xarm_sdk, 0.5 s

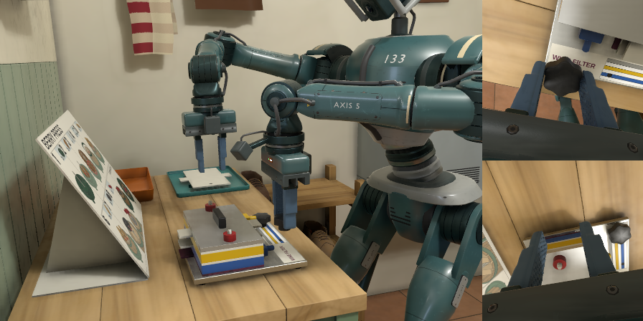R 491 -128 142, 0 1 -100, -95 32 1, 36. L 497 130 96, 0 -1 -100, -30 -95 1, 36. Base. Camera 977 726 381, -54 -81 -23, -83 56 -4
right.set_servo_cartesian([491.0, -128.2, 142.1, 179.6, 0.5, -108.6])
right.set_gripper_position(280)
left.set_servo_cartesian([496.5, 130.5, 96.1, 179.4, -0.3, -17.6])
left.set_gripper_position(281)
base.move(0.0, 0.0, 0.0)

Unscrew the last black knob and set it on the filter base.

right.set_servo_cartesian([545.8, -34.7, 136.4, 179.2, 0.5, -108.6])
left.set_servo_cartesian([486.5, 134.2, 48.6, 179.7, -0.5, -69.7])
left.set_gripper_position(0)
base.move(-0.1, -0.1, 0.0)
